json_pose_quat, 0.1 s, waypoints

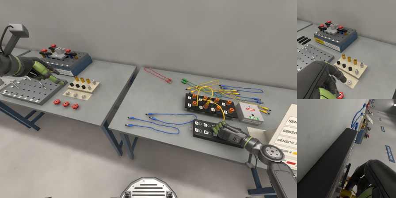R 417 -393 52, 91 -12 -40, 14 99 2, 0, tips 16 36 106, 18 57 108, 7 45 63, -10 43 56, -22 42 51. L 469 365 337, 30 -36 -88, -76 -64 0, 48, tips 15 -4 124, 15 -90 125, 7 -44 75, -10 -40 66, -21 -39 59. Base. Head 0 48. Camera 97 3 619, 67 0 -74, 0 -100 0
{"right": {"position": [0.417, -0.393, 0.052], "rotation": [0.548, 0.062, 0.833, -0.030], "gripper": 0.000, "thumb": [0.016, 0.036, 0.106], "index": [0.018, 0.057, 0.108], "middle": [0.007, 0.045, 0.063], "ring": [-0.010, 0.043, 0.056], "little": [-0.022, 0.042, 0.051]}, "left": {"position": [0.469, 0.365, 0.337], "rotation": [0.103, 0.880, -0.409, 0.218], "gripper": 0.048, "thumb": [0.015, -0.004, 0.124], "index": [0.015, -0.090, 0.125], "middle": [0.007, -0.044, 0.075], "ring": [-0.010, -0.040, 0.066], "little": [-0.021, -0.039, 0.059]}, "base": [0.000, 0.000, 0.000], "head": [0.000, 0.839]}

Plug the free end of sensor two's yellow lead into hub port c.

{"right": {"position": [0.415, -0.395, 0.046], "rotation": [0.544, 0.061, 0.836, -0.032], "thumb": [0.019, 0.053, 0.096], "index": [0.022, 0.039, 0.097], "little": [-0.021, 0.041, 0.051]}, "left": {"position": [0.470, 0.364, 0.337], "rotation": [0.103, 0.880, -0.409, 0.217], "thumb": [0.015, -0.004, 0.123], "ring": [-0.010, -0.040, 0.065], "little": [-0.021, -0.040, 0.060]}, "head": [-0.014, 0.827]}
